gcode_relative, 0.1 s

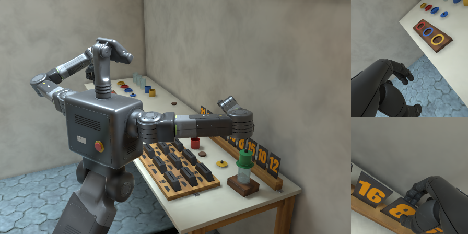R 556 -381 127, 1 0 -100, 86 -52 0, 22, tips 15 28 125, 24 65 126, 6 65 125, -10 40 66, -21 39 59. L 425 499 290, 0 0 -100, -57 -82 0, 49, tips 15 -15 125, 24 -79 126, 6 -78 125, -10 -40 66, -21 -39 60. Base. Camera -802 -892 850, 76 51 -40, 56 -83 -1

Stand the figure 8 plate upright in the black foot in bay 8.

T1 G91 G1 X0.0 Y0.0 Z0.0 A0.0 B0.0 C0.0 S20.6
T1 M100 (thumb) 0.0 2.9 0.0
T1 M100 (index) 0.0 -2.5 -0.2
T1 M100 (middle) -0.8 -1.9 -0.5
